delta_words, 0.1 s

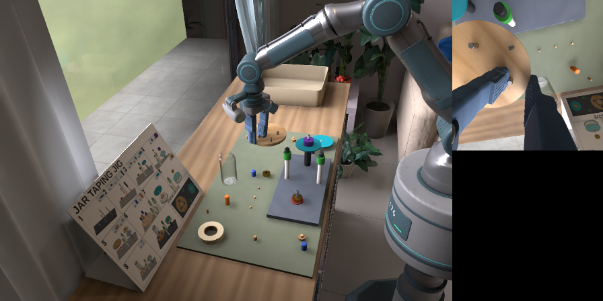R 38 671 1034, -1 100 0, -74 -1 -67, 29. Base. Camera 856, -4 57 82, 100 8 0

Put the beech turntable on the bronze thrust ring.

R right 22 up 12 near 32 ccw 9 tipright 1 close 9 B500500500
